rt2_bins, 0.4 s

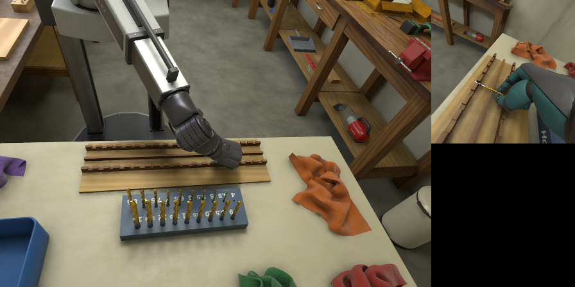R 529 358 826, -28 4 -96, 12 99 0, 0, tips 20 40 122, 22 57 122, 6 29 74, -9 26 81, -17 28 71. Base. Camera 988 141 1468, -61 24 -75, 19 97 15

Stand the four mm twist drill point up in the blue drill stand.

0 128 128 128 128 128 128 255 129 131 127 127 127 128 128 128 128 128 128 128 128 128 128 128 128 128
